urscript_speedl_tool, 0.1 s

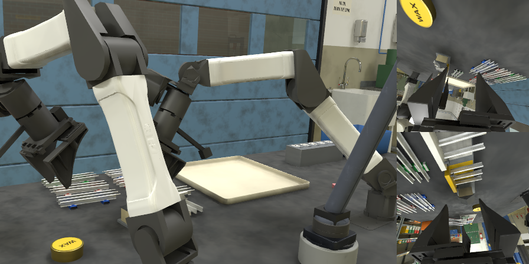R -83 286 852, -39 85 -35, 66 0 -75, 68. L -267 265 778, 46 82 36, -72 10 69, 64. Camera 366, 1 20 98, 100 -5 0

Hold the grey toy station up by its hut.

speedl(in_tool([0.000, 0.000, 0.007, 0.00, 0.00, 0.00]), a=5) # right
rq_move(24) # right
speedl(in_tool([-0.002, -0.006, -0.003, 0.03, -0.04, 0.05]), a=5) # left
rq_move(37) # left
